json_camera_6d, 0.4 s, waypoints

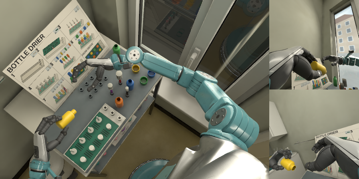R -195 -22 868, -55 84 4, -84 -54 -7, 47, tips 15 16 125, 21 78 126, 4 78 126. L -261 123 822, 54 -60 59, 45 80 40, 29, tips 16 -24 124, 21 -67 126, 4 -69 125. Base. Camera 1035, 1 -36 -93
{"right": {"position": [-0.195, -0.022, 0.868], "rotation": [0.038, 0.069, -0.997, -0.837, -0.543, -0.069], "gripper": 0.047, "thumb": [0.015, 0.016, 0.125], "index": [0.021, 0.078, 0.126], "middle": [0.004, 0.078, 0.126]}, "left": {"position": [-0.261, 0.123, 0.822], "rotation": [0.712, -0.052, -0.700, 0.453, 0.796, 0.402], "gripper": 0.029, "thumb": [0.016, -0.024, 0.124], "index": [0.021, -0.067, 0.126], "middle": [0.004, -0.069, 0.125]}, "base": [0.000, 0.000, 0.000]}

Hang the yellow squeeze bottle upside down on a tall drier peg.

{"right": {"position": [-0.151, -0.108, 0.944], "rotation": [-0.165, 0.452, -0.877, -0.904, -0.425, -0.048], "gripper": 0.048, "thumb": [0.015, 0.015, 0.125], "index": [0.021, 0.078, 0.126], "middle": [0.004, 0.078, 0.126]}, "left": {"position": [-0.239, 0.142, 0.829], "rotation": [0.866, -0.226, -0.446, 0.317, 0.938, 0.141], "gripper": 0.015, "thumb": [0.016, -0.032, 0.123], "index": [0.021, -0.062, 0.125], "middle": [0.004, -0.066, 0.125]}, "base": [0.000, 0.000, 0.000]}
